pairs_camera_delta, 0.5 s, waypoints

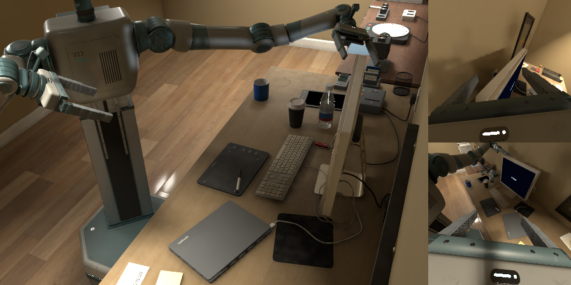R -318 -106 1238, 71 19 68, 48 57 -66, 128. L 537 -307 1644, 8 79 -61, -95 -13 -29, 128. Camera 1199, -6 -81 -59

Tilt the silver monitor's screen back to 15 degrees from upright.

R: position x=+3 y=+57 z=+41 rotation rx=+0.0 ry=+0.0 rz=-0.1 | L: position x=+4 y=+57 z=+42
